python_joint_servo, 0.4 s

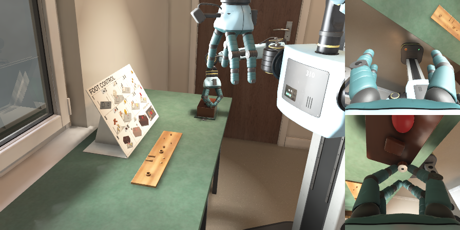R joints 90 130 -103 110 -77 83 -17, 192 -524 82, 3 31 -95, -99 10 0, 17, tips 19 -16 131, 19 17 131, -19 7 128, -19 -7 128. L joints 149 25 -127 70 -40 105 -57, 468 186 453, 0 0 -100, 0 -100 0, 112, tips 19 66 131, 19 -66 131, -19 -66 131, -19 66 131. Torso joints 575. Base. Camera 760 778 617, -25 -89 -39, -97 26 2
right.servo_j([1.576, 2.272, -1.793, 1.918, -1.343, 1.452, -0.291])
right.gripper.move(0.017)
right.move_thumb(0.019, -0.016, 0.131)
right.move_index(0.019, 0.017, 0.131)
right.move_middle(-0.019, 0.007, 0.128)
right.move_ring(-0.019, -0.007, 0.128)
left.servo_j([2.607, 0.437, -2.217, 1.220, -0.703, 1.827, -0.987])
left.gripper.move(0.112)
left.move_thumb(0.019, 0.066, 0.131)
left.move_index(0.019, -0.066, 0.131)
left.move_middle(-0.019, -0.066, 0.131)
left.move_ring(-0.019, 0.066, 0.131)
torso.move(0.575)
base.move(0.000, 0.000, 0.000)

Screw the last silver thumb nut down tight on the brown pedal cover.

right.servo_j([1.558, 2.454, -1.804, 2.083, -1.429, 1.154, 0.670])
right.gripper.move(0.002)
right.move_thumb(0.019, -0.010, 0.129)
right.move_index(0.020, 0.008, 0.128)
right.move_middle(-0.019, 0.008, 0.128)
right.move_ring(-0.019, -0.008, 0.128)
left.servo_j([2.606, 0.438, -2.218, 1.225, -0.704, 1.823, -0.985])
torso.move(0.576)
